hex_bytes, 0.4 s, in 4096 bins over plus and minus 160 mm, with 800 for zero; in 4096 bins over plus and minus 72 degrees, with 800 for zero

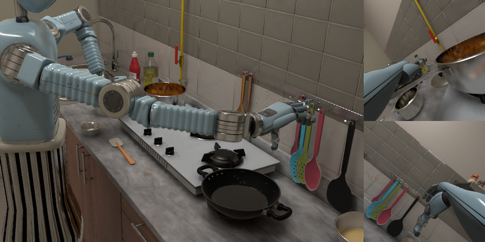R 303 478 1057, 41 87 28, 71 -50 49, 95, tips 16 34 126, 25 145 127, 6 145 127, -11 145 122, -28 148 106. L -236 676 1869, 21 95 23, -21 27 -94, 0, tips 66 -134 68, 24 -124 113, 5 -130 120, -14 -121 115, -34 -106 98. Camera 779, 1 39 92, 100 -3 0

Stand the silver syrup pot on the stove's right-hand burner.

8018008008008008002018008008008008008008008008008008008008008008007FD83182F800800800FFF800800800800800800800800800800800800800800800
